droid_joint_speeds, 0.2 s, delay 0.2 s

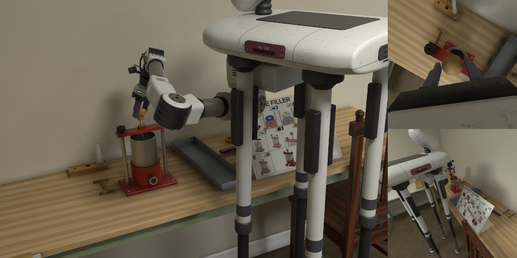R joints -101 99 68 132 86 88 -57, 588 207 304, 33 14 -93, 39 -92 0, 55. Torso joints 665. Base. Camera -789 1124 894, 70 -60 -38, -66 -75 -5

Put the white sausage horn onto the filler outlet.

[-0.04, 0.07, -0.17, 0.03, -0.11, 0.06, -0.02, 0.50, 0.000, 0.000, 0.000, 0.00]
